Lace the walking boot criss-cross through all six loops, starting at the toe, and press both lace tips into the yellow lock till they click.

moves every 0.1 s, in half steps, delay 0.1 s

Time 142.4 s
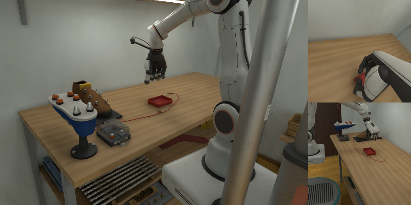C522 R500588526486597479512523597005t524547655i530586657m501561605r484557594l469556585e555485420

R566510575513482499500
R567514574514480498500
R569516573517480495500
R570520569519482494500
R569522564517484492500
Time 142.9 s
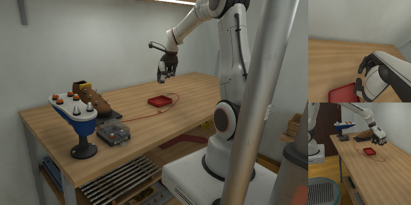C522 R518592547492599488493512599005t524547655i530586657m501561605r484557594l469556585e558488430

R567526558517484492500
R556530549515486492500
R542536537513490494500r501500500
R523538522510494496500
R510532508
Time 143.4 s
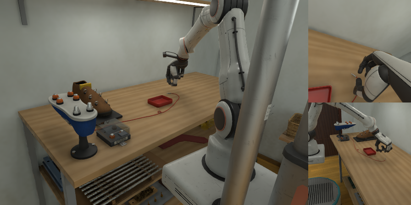C522 R534600562499600499480501598005t524547655i530586657m501561605r484557594l469556585e561492438

R503524500
hold
R499504499
R499498499m500500501
hold
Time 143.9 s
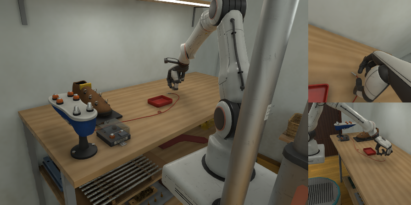C522 R535605563500600500480499598005t524547655i530586657m501561605r485557594l469556585e561493440

hold
hold
R499498496m500501500
Rr499500500
hold
hold
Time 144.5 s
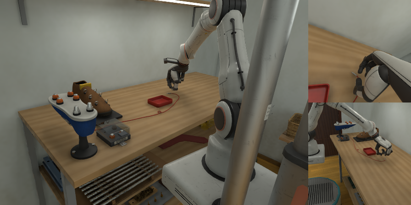C522 R535605562500600500480499598005t524547655i530586657m501561605r484557594l469556585e561493439

R500502503
R500508506499502499500
R499516511499504499500
R501522516501506499500
R502526517501506499500
R499524514500504500500r501500500
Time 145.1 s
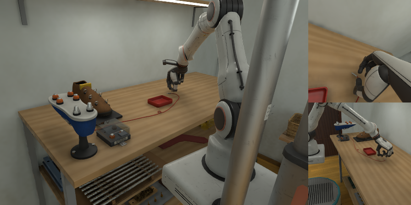C522 R534609566500600500483500599005t524547655i530586657m501561605r484557594l469556585e559496444

R500522508500504500500
R501514504r500500501
R501510501r500500501
R500506500r499500500
hold
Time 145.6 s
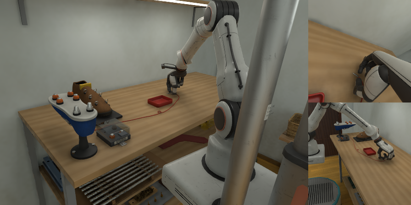C522 R534615568501600499485501599005t524547655i530586657m501561605r485557594l469556585e559498447

Ri499499500
Ri498499500
hold
Ri498498500
R501496499i498498500
R503494500i497498500
hold
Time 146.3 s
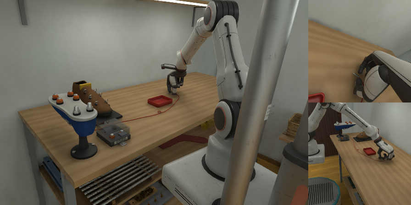C522 R534614568501600500485500599005t524547655i529587658m501561604r484557594l469556585e559498447

Ri500498499
Ri502499499m499501502
Rt500505500i502494499r501500500
hold
Rt500504500
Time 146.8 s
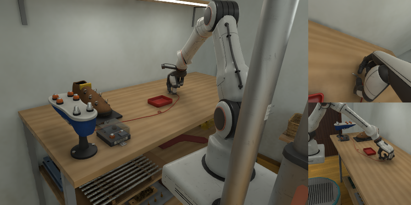C522 R535614568501600500485500599000t524551655i531583657m501561604r485557594l469556585e559498447

Rt500503500i500495499
Rt500503500i500495499
Rt500503500i500495500m501501501
Rt500504500i500495500
Rt500504500i500495500r499500500
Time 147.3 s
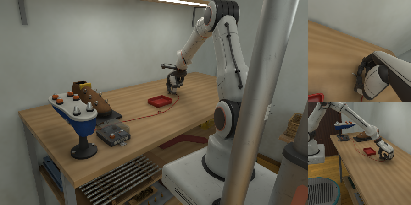C522 R535614568501600500485500599000t524556655i531577657m502562605r485557594l470556585e559498447

Rt500500499i499500500
Rt501501498i499498498m501500499r500500499l501500499
Rt501503497i499497497m503499495r501500496l501500496
Rt501503499i499497498m503499495
Ri498497498m503499495r500500496l501501496
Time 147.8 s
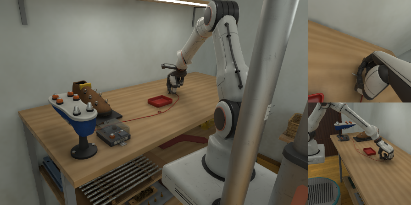C522 R535614568501600500485500599000t524556654i530576657m504561601r485557591l470556581e559498447

R499490499m502500495r500501496l501501496
R499476499m502500496r500501496
R501462499t500503498m502500496r500501496l501501497
R501460499t500503499i499497499m501501497r500501496l500501497
R500470497t500502499i499498499m501502498r500502498
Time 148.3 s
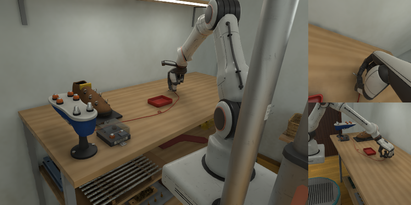C522 R535608568501600500485500599000t524556654i528576657m508561594r486558584l470558576e559496444

Rm500501501l501500500
Rr500501501l501499502
Rm500500502r500500502
hold
R501500499
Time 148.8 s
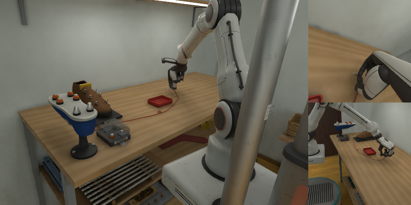C522 R534606568501600500485500599000t524556654i527576657m508562595r486559585l470557577e559496444

R501506499
R501516499m501500501
R501524499
R500528500
R500526497
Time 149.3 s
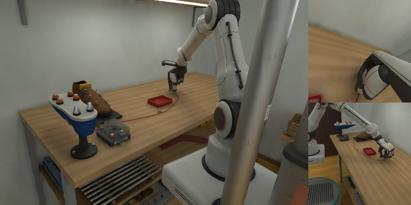C522 R535611568501600500485501599000t524556654i527576657m509562596r486559586l470557577e559497446

R500520497
R501512499
Rt501501499m500500501r500500501l500500501
R500502497t501499500i500502500m500500503r500500503l500500502
Rt500496500i499505500m500498506r500498507l500500504
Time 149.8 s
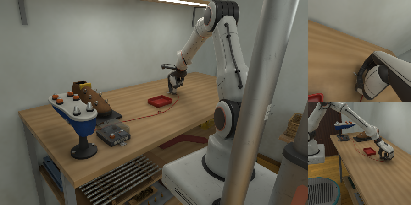C522 R535615568501600500485500599000t524556654i527576656m509562597r486559587l469557578e559498447

Ri499506501m500498506l500500504
Rt500497500m500499504r500499504
Ri499504502m500501503r500500502l501500502
Ri498504502
Rm499502502l501499501
Ri499504502l500499501
Rl500499501
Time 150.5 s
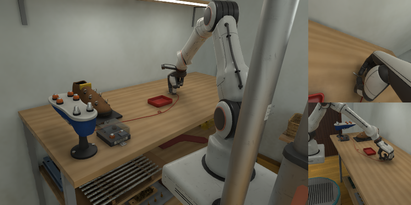C522 R534615568501600500485500599000t524552654i526582656m509562605r486557594l469555584e559498447

hold
R501498499
R504496499
R506496500t500505501i500496501
Ri501495500
Rt500504500i502494499
R500498497t500504500i501494500
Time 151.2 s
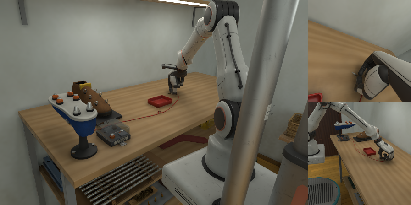C522 R535614568501600500485500599000t524556655i527579657m508562605r486557594l469555584e559498447

R500490497t500504500i500495500
R500478497t500504500i500495500
R501470499t500502498i500497498r500500499
R500468500t500503497i500495497m500500496r500501496l501501497
R499476499r500500496l501501496
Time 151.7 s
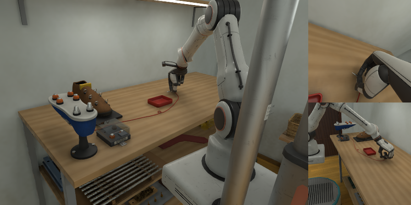C522 R535609568501600500485500599000t524557655i526575657m509562604r486557592l470556583e559497445

Rt501504498i501496498m500500495r500500496
R501496499m500500496r500501496l500500497
Rm500500496
Rr500501498
Rm500500498r499501498l500501499
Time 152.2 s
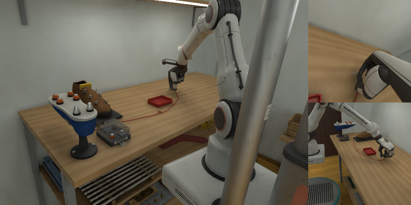C522 R535608568501600500485500599000t524557655i527575657m509562597r486558587l470556579e559496445

R500496497
R496488490500498500500m500500499l501501499
R492476480500496500500t500505498m500500499r500500499l501500499
R489460467500494500500i500496498
R485450454500492500500m500500499
R481438447500490500500t501505498i501495498m500500499r500501499l500500499
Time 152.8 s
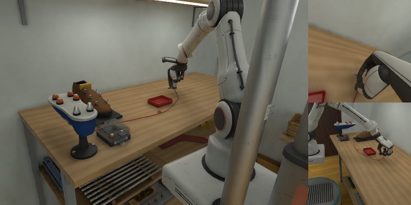C522 R533602563501600500482500598000t524557655i526575657m509562596r486559585l470557577e560491437

R480436445500490500500t501506498m500500498r500501498
R479434444497490500500i501495497m500500498r500501498l501501498
R480434442497490500500t501506497m500501498r500501498l501501498
R480434442497488500500m500501498
R476436444497488500500
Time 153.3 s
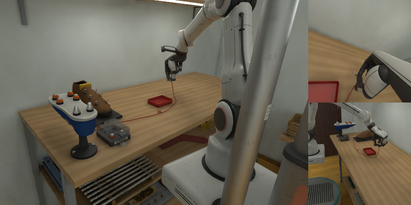C522 R528584548501600501473499596000t524558656i526575658m509563593r486560583l470558575e562484420

R466438447497488500500
R457442453497488500500
R447448456497486500500
R441452459497486503500
R434454460497486503500
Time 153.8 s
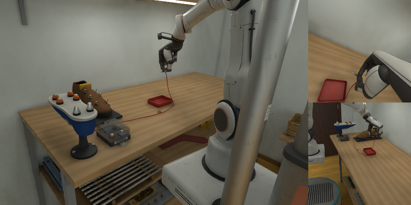C522 R516569535501600501462499592000t524558656i526575658m509563592r486560582l470558575e563481408

R435454461497486500500
R434454463497486500500
R434454463499486501500
R434454463499486501500
R434458463499486501500
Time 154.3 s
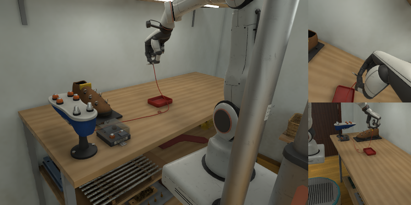C522 R498557525502600501450500587000t524558656i526575658m509563592r486560582l470558575e562481405

R429464467499486501500
R426472472499486501500
R420484478499488501500
R419492482499488501500
R416494482499488501500
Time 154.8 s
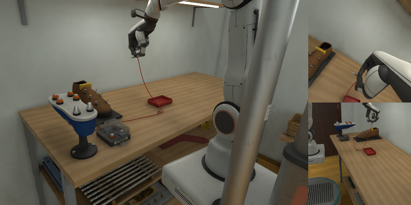C522 R477550518502600500440501580000t524558656i526575658m509563592r486560582l470558575e558482409

R417492483500488503500
R421498485500488503500
R427504485500490503500
R440520484500492503500
R457534482
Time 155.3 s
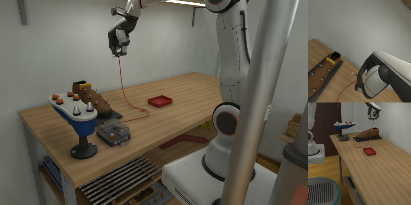C522 R455550514502600500432501573000t524558656i526575658m509563592r486560582l470558575e549485415

R471550483500498503500
R481558485
R484564485
R482562484
R481558479
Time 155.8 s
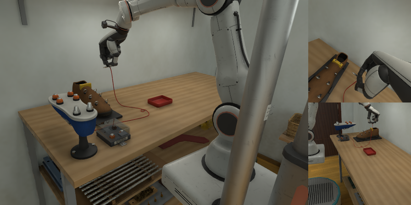C522 R447565509501600500431501572000t524558656i526575658m509563592r486560582l470558575e545486416

R481552476
R480542472
R479534468
R479528465503496500500
R478522464503492500500
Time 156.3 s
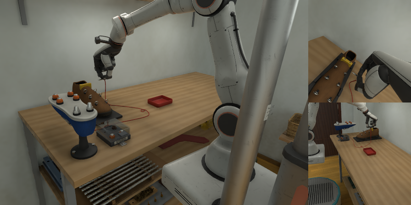C522 R441578502501600500430501572000t524558655i526575658m509563592r486560582l470558575e543486415

R476514465503484497500
R476508465504478496500
R478504466507476496500
R478502466507476496500
R486500475503482497500
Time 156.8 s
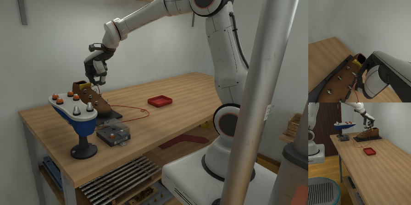C522 R434581493505600506419500558000t524558655i526575658m509563592r486560582l470558575e541486414

R491498484501488499500
R498498491500494500500
hold
hold
hold
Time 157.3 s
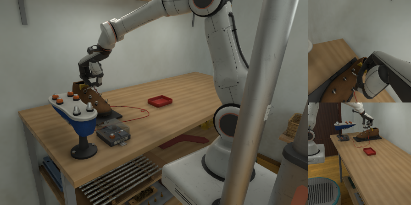C522 R432582490506600508414501552000t524558655i526575658m509563592r486560582l470558575e540487414

R503496500
hold
R504496502
hold
R504496502
hold
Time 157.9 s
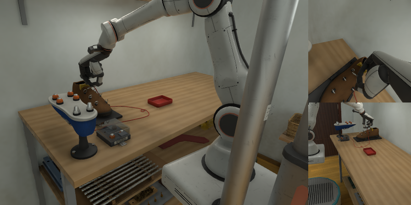C522 R432582490505600507414501552000t524558655i526575658m509563592r486560582l470558575e540487414

hold
R502498496503494500500
R502498493506486497500
R502498490509476495500
R502500487510468493500
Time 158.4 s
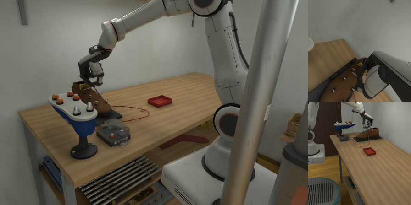C522 R432581490506599511411501545000t524558655i526575658m509563592r486560582l470558575e541486413

R501500486513462494500
R502500485515458492500
R502500485515456492500
R502500485515456492500
R505502485515458492500
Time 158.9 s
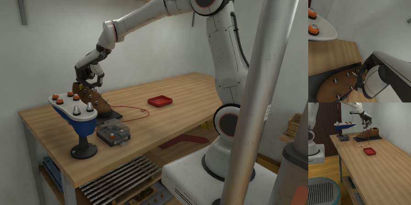C522 R432582487507596527400505509000t524558655i526575658m509563592r486560582l470558575e542486413

R508504482514458495500
R509506481516458497500
R511508479516458497500
R512510478516458497500
R514512479517458498500
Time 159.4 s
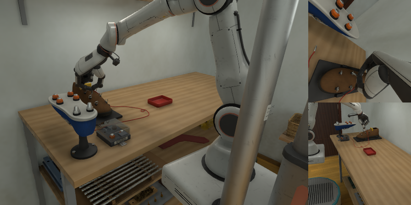C522 R433584482497590543405512470000t524558655i526575658m509563592r486560582l470558575e544485411

R514512479516460499500
R512510481513464499500
R509508486509474498500
R509504492506484497500
R506502495501492499500
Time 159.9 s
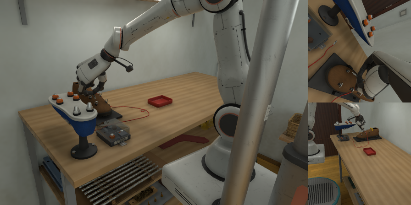C522 R435586478483584552420519444000t524558655i526575658m509563592r486560582l470558575e547484409

hold
hold
hold
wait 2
R503500500
hold
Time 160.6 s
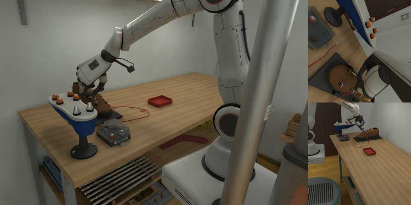C522 R435587478483584552421519442000t524558655i526575658m509563592r486560582l470558575e547484410

hold
hold
R501502499500498500500
R500506500
R501510501
R501510501499500499500
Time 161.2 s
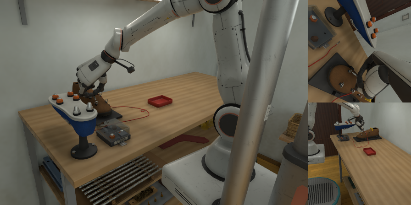C522 R435588478482584552421519441000t524558655i526575658m509563592r486560582l470558575e546484410

hold
hold
hold
R503498497
R504500496
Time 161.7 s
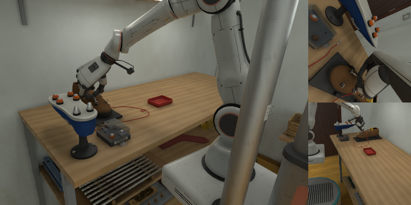C522 R435589478483584551422520441000t524558655i526575658m509563592r486560582l470558575e545485411

R506502495499500501500
R507504493
R507506493496498498500
R505506493493496495500
R504506496489494491500
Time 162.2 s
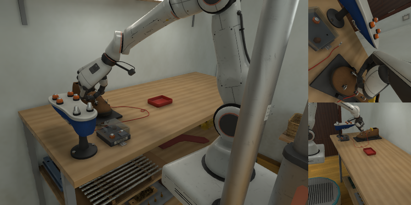C522 R436591476483586548423519439000t524558655i526575658m509563592r486560582l470558575e545485411

R504506496486490488500
R503506497485488487500
R503506497485490487500
R503504497486490488500
R504504496489490491500
